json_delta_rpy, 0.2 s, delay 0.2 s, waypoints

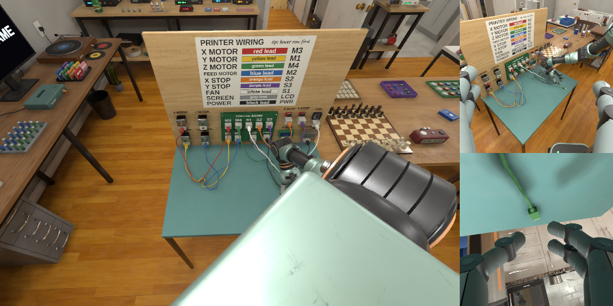R 191 -512 72, -65 20 -73, -48 -85 20, 25, tips 0 -21 146, 12 20 147, -12 21 146. L 430 127 669, 0 -96 -29, -100 0 0, 126, tips 0 75 145, 12 -74 147, -12 -74 147. Base. Camera 108 -53 861, 45 -42 -78, -68 -73 0

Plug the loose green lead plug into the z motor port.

{"right": {"position": {"x": -8.5, "y": 2.2, "z": -13.1}, "rotation": {"roll": 0.7, "pitch": 0.0, "yaw": -6.1}, "thumb": {"thumb_x": 0.0, "thumb_y": 0.0, "thumb_z": -0.1}, "index": {"index_x": 0.0, "index_y": -0.5, "index_z": 0.0}, "middle": {"middle_x": 0.0, "middle_y": 0.1, "middle_z": 0.6}}, "left": {"position": {"x": 0.7, "y": 1.0, "z": 0.5}}, "base": {"forward": -0.2, "left": 0.6, "turn_left": 0.0}}
